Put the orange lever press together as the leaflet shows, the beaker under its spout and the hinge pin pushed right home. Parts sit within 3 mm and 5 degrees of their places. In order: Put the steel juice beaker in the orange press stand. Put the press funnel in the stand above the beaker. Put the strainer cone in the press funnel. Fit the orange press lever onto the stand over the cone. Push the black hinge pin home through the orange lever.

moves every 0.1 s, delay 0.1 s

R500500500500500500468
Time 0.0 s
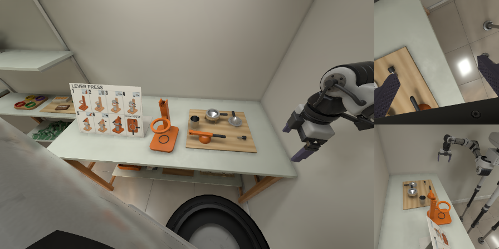C547 R588589310508600499474501404110e591548222

R495502506501498500500
R488505516503495499500
R478509529506489497500
R470513541509484495500
R463515548511479494500
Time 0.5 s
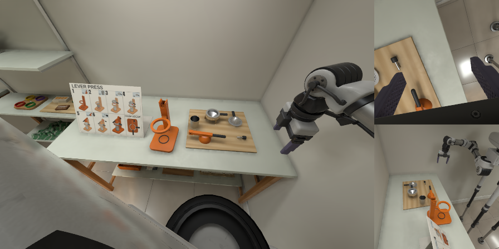C547 R581593321511599508487509401078e593549229

R461516550512476492500
R460517549512475490500
R461516548512475488500e506510537
R462516546512475487500e503508538
R462516543512476486500e500505538
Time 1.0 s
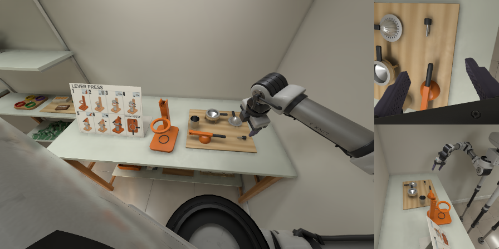C547 R561601345519592534532527409078e596553248

R462517541512477484500
R461517541511477483500
R460518540511478481500
R458519538510479480500
R455520537510480479500
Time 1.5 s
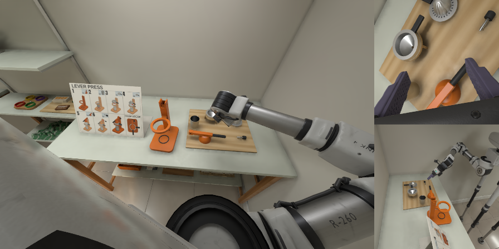C547 R541610365527576559572525435078e592553272

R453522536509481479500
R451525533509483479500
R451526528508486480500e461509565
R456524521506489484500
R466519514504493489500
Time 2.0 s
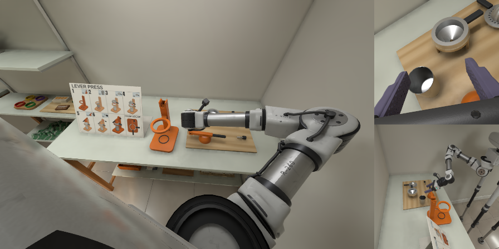C547 R519621380531559575591505458078e580556297

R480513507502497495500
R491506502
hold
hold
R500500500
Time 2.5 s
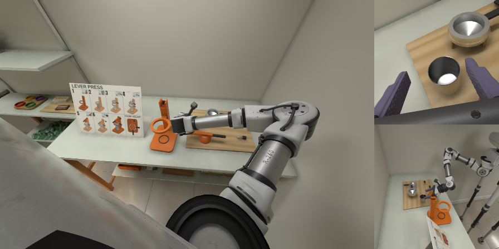C547 R512626382532554578593500462078e572560309

hold
hold
R506500495500504500500
R513501490499508500500
R519504486499512500500e501500499
R521507486500514500500
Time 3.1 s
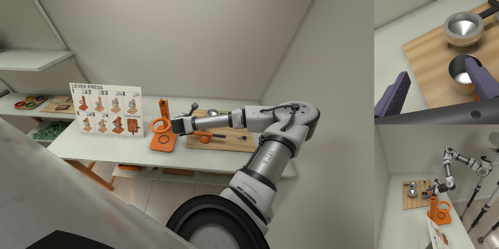C547 R515626380537555575590500456078e572560308

R520515492500513499500
R516522500500511499500
R512524506
R507521507
R506516506
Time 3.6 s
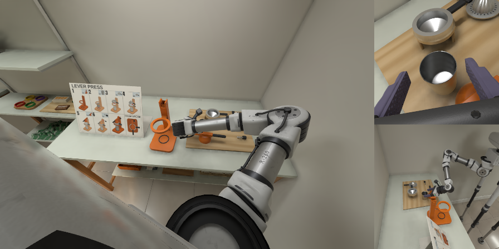C547 R523635378550555567581499441078e571566310

R504512505
R502507502
hold
R500500500
hold
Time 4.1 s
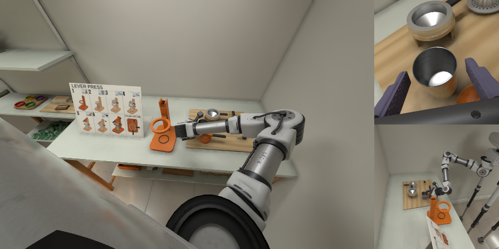C547 R524639380550555567581499441078e571568311

R500500500500501500460
R500500500500501500460
R500500500501500500460
hold
R500500500500500500460
R500500500499500500460
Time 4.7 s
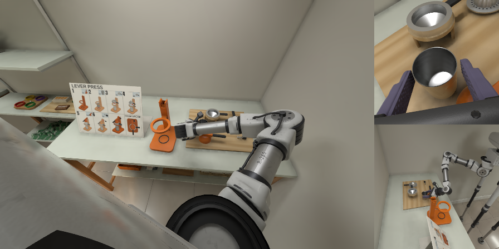C547 R525639380550554568580500441058e571569311

R500500500500500500490
R500500500500500500490
R500500500500500500490
hold
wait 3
R500490500
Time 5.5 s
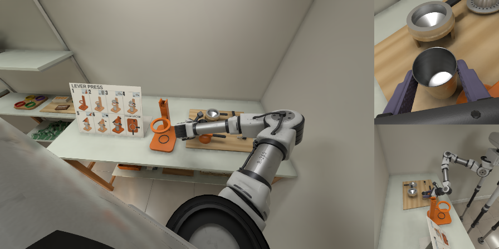C547 R525639380550554567580500441055e571569311

R499479499
R493467492e499479497
R484463481500501500500e495478500
R473468468e485471507
R466478457500501500500e478476513
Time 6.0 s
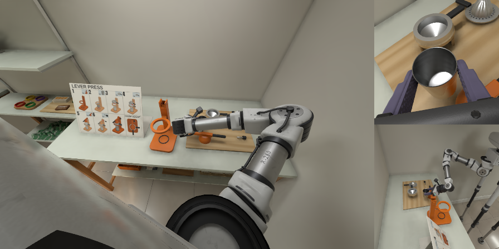C547 R520626375550555567580500440055e570559310

R461487452500502500500e466476521
R459494450e458482526
R458498451e450483528
R457501452500502500500e442488529
R453504456e433495530
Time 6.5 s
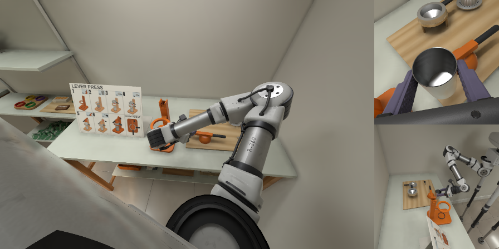C547 R501621351551554566579500439055e548550323

R449508462500502500500e424498528
R445513472e419501522
R442517482500502500500e419504515
R442521493e425503507
R446523503e436508502
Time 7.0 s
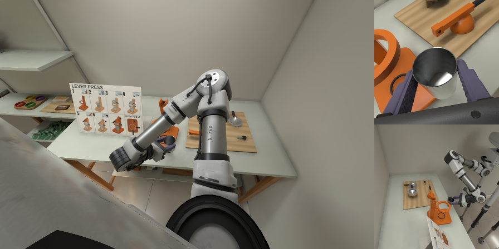C547 R477626336553554565577500437055e517550332

R458520508e455511500
R471515509e471508499
R485508506e485501498
R494502503500500500500
hold
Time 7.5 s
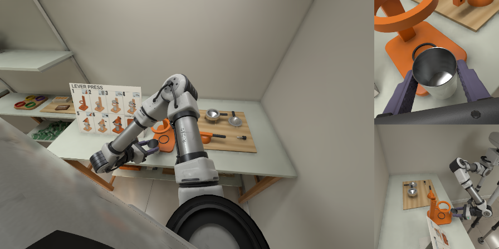C547 R458635339554554564577500436055e495553332

hold
R505500511
R510500523
R514500532499499500500
R514499533
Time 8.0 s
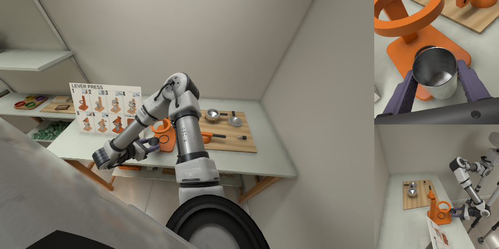C547 R460635344554554564577500436055e498552332

R513499529
R510500523
R508500518
R506501514
R504503509
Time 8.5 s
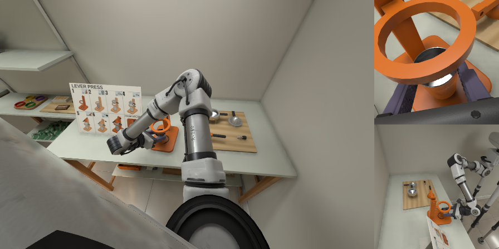C547 R466635358554555564577499436055e507549332

R502505505
R501506502
R500505500
hold
hold
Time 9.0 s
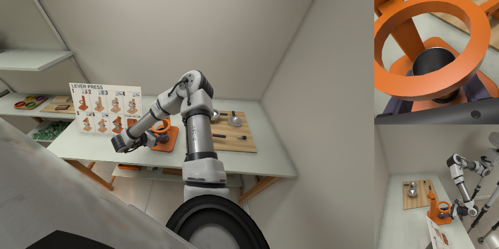C547 R466637360553555564577499436055e507551332

R500501500
hold
R500501500500500500522
hold
hold
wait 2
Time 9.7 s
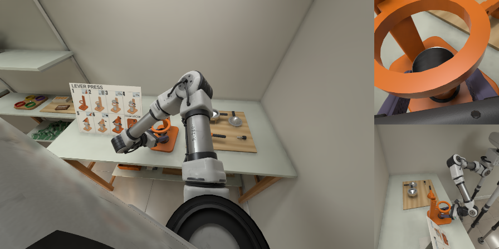C547 R466637360554555564577499436072e506551333

hold
hold
hold
R491498489
R481496477
R470494462500500503500e474503499
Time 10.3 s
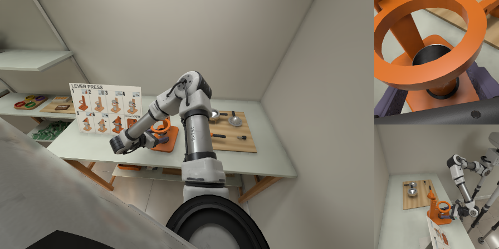C547 R464637357553555564577499437077e505551332

R468491452499501506473e472501497
R484485448498503510500e493494498
R509480453497505514500
R538479473496506517500
R556483493495507519500
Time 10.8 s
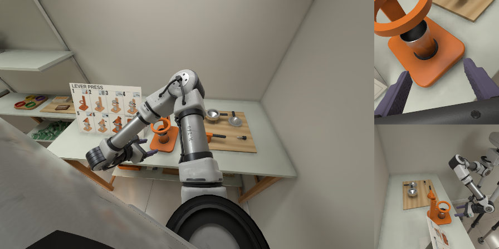C547 R459630334546565561574510433066e501550332

R563490513495508520500
R562495524495509520500
R558498530494509519500e605503455
R555500533493509519500e603533451
R554502537493510520500e593555448
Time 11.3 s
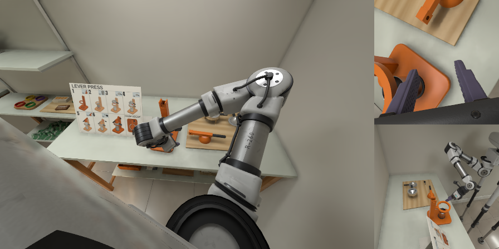C547 R488626343528583548557526422050e551543319

R555503540492511521500e574551445
R554503541491512520500
R553503541491512520500e534524459
R551504542490512519500e522517471
R551504543490512518500e513519483
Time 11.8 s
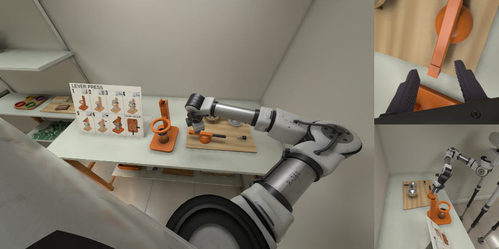C547 R518628366501596529527527408050e586565291

R550504543489512517500
R550504543489511517500
R549504544489511515500
R549504544489510513500
R546504541490509511500
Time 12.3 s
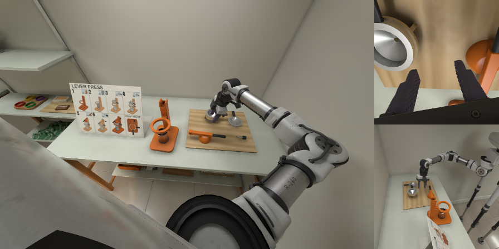C547 R543629388477597511503512401050e584575296

R542504538491508509500
R537502534493506507500
R531502529495504505500
R523502521497503502500
R511501511
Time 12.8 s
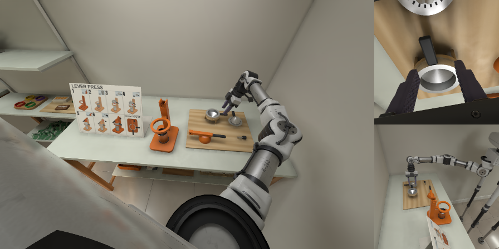C547 R561630404465594503492500400050e570578313

R503499504
hold
hold
R499500500500500500500
hold
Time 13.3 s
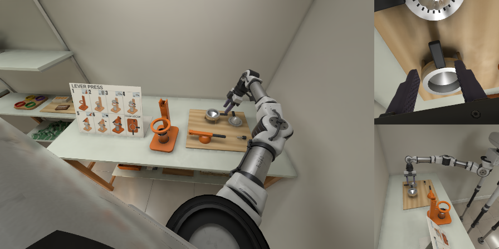C547 R562630405466594503492500400050e568577314

R497507499
R493515498500500500484
R492521498
R495521498
R498519499500499499500
R499515500
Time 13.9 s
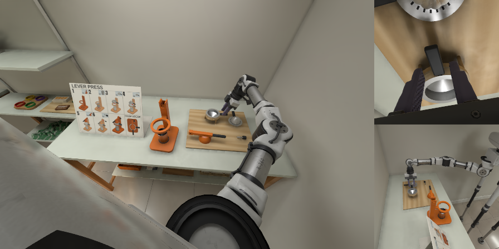C547 R559637404466594503492500400034e570581313

R498509500500500500500
R499504500
hold
hold
R500500500500500500466
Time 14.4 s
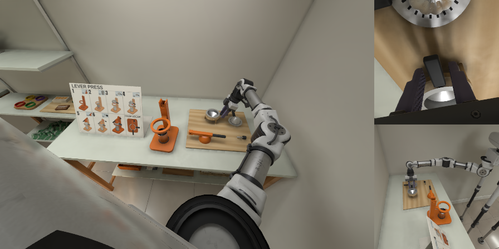C547 R559642404466594503492500400034e569583313

hold
hold
hold
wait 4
R500489500
R499477499
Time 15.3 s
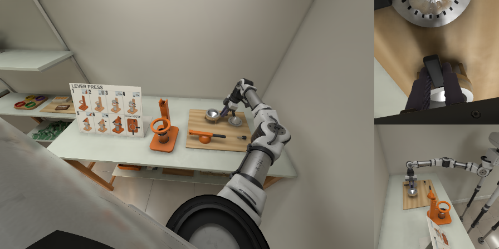C547 R559642404466594502492500400017e569583313

R495461495
R488452488
R477451477500501499500
R467457467
R461463460499502499500e524485470
